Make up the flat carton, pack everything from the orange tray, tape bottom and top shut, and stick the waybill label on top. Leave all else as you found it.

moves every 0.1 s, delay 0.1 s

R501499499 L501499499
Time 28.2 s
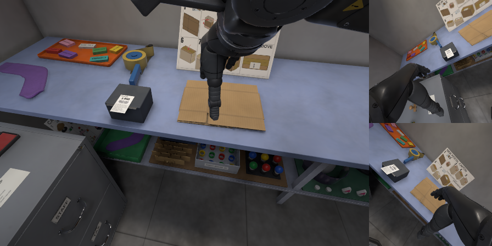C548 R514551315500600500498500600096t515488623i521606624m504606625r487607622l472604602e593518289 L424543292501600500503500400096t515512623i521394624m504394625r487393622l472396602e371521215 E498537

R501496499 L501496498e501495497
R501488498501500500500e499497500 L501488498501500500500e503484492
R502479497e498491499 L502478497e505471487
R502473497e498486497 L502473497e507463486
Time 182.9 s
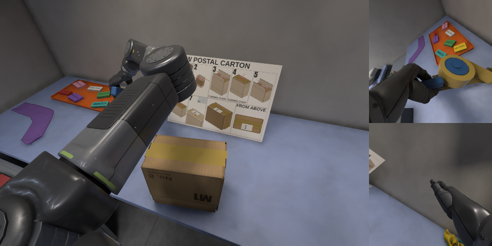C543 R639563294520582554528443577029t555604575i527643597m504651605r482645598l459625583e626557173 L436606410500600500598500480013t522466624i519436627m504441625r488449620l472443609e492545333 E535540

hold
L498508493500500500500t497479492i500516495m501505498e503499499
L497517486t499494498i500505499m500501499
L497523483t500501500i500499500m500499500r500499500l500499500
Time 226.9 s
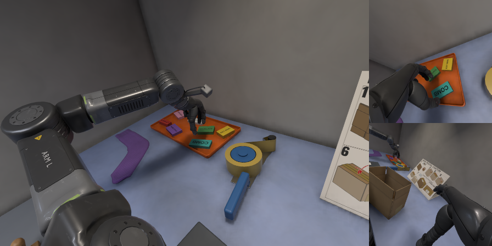C530 R606551165482591538523467591096t514473614i521621614m504621616r487622612l472616593e568576109 L497586388500600500460500408056t515489624i524418626m506418625r490460566l478461560e416535330 E564524

L501515500
L503530501
L503536501
L503534501
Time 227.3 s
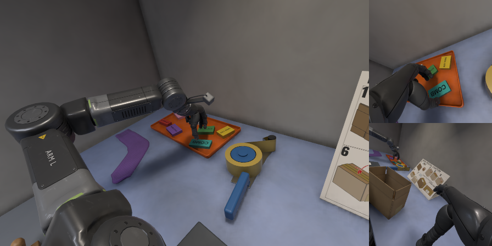C530 R606551165482591538523467591096t514473614i521621614m504621616r487622612l472616593e568576109 L498595388500600500460500408056t515489624i524418626m506417625r490460566l478461560e417536331 E564524

L502528500
L501523499
L500514499
hold
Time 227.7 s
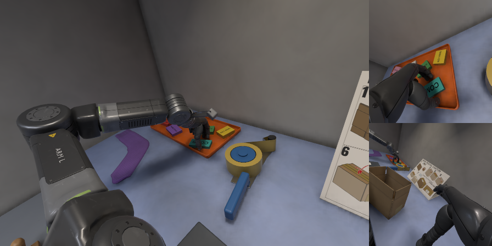C530 R606551165482591538523467591096t514473614i521621614m504621616r487622612l472616593e568576109 L499605388500600500460500408056t515489624i524418626m506418625r490460566l478461560e419538333 E564524

hold
Lt500497500i500503500m500503500
Lt500491500i500508500m500508500
Lt500488500i500512500m500512500
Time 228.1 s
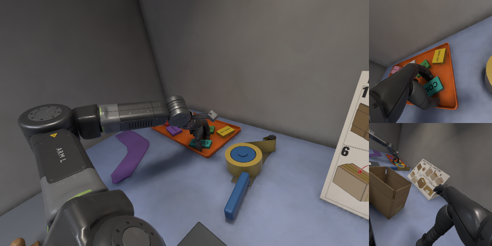C530 R606551165482591538523467591096t514473614i521621614m504621616r487622612l472616593e568576109 L499605388500600500460500408045t515483624i524423626m506423625r490460566l478461560e419538333 E564524

Lt500489500i500511500m500511500
Lt500497500i500502500m500502500
Lt501485497i499506499m500505498r500500498l501500498
Lt502473492i499511497m500511496r500500497l501500497
Lt503469490i498515496m500514495r500500497
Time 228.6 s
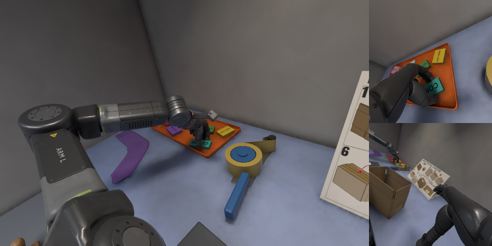C530 R606551165482591538523467591096t514473614i521621614m504621616r487622612l472616593e568576109 L499605388500600500460500408035t515478624i524428626m506427625r490460565l479461559e419538333 E564524

Lt503468489i498518495m499517494r500500497l501500497
Lr500500497
Lr500500497l500500498
Lr500500497l500500498
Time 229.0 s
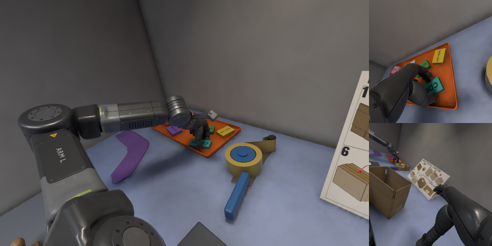C530 R606551165482591538523467591096t514473614i521621614m504621616r487622612l472616593e568576109 L499605388500600500460500408034t516477624i523428626m505428625r490460561l479461555e419538333 E564524

hold
Lr500499497l500499498
hold
L499499500
